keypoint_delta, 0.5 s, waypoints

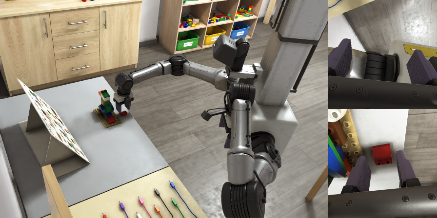R -93 1136 1330, 0 100 0, 79 0 61, 45. L 308 755 790, -1 100 -1, -3 1 100, 94. Base. Camera 1182, 7 64 76, 99 -11 0

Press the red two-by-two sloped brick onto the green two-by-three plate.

R498509502500501500499501501 L500500498501499504500501504 B500500500
